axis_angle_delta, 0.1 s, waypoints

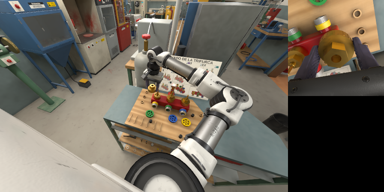R 704 174 174, -1 0 -100, 5 100 -1, 58. Base. Camera 244 32 598, 63 28 -72, 40 -92 0

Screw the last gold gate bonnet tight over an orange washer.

position: 2.4 -2.0 0.9; rotation: 0.00 0.00 1.00 33.4; gripper: 5.1
base: 0.0 0.0 0.0
